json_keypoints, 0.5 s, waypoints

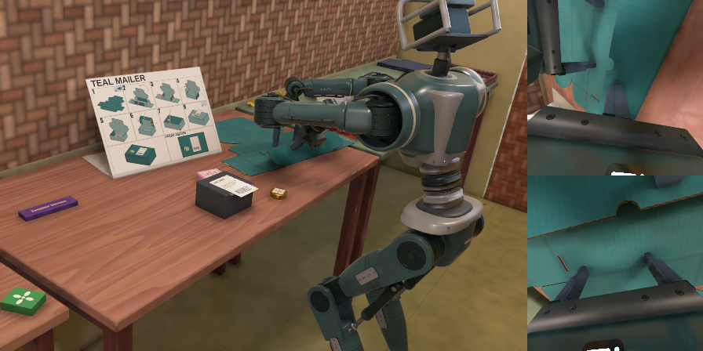R 557 -24 15, 2 0 -100, 1 100 0, 100. L 459 43 43, 59 0 -80, -80 1 -59, 0. Base. Camera -649 1455 723, 60 -69 -41, -72 -69 10
{"right": {"points": [553.9, -24.3, 134.9, 555.9, -83.9, 14.7, 557.1, 36.0, 15.1]}, "left": {"points": [387.4, 43.8, 139.8, 450.7, 43.5, 37.3, 466.8, 43.3, 49.2]}, "base": [0.0, 0.0, 0.000]}

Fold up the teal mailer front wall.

{"right": {"points": [554.7, -27.0, 120.9, 555.3, -84.0, -0.6, 556.2, 35.9, 2.4]}, "left": {"points": [393.2, 44.2, 124.9, 453.3, 44.5, 20.5, 469.7, 44.3, 31.9]}}
